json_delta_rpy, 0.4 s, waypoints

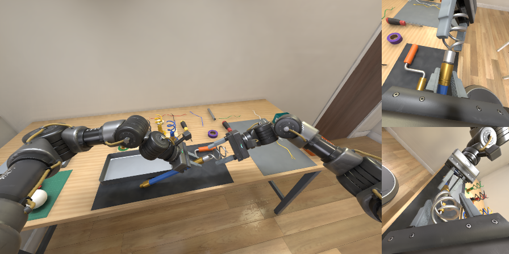R 519 -61 157, -21 88 -42, 40 47 79, 65. L 501 9 124, 27 -67 -69, -95 -28 -11, 27. Base. Camera 137 7 589, 79 6 -61, 8 -100 0

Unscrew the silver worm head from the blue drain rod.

{"right": {"position": {"x": -0.7, "y": -0.2, "z": 0.4}, "rotation": {"roll": 2.4, "pitch": -12.7, "yaw": 5.7}, "grip": 0.33}, "left": {"position": {"x": -0.4, "y": 0.2, "z": 1.2}, "rotation": {"roll": -0.2, "pitch": -0.1, "yaw": 0.0}, "grip": 0.09}, "base": {"forward": 0.1, "left": 0.0, "turn_left": 0.0}}
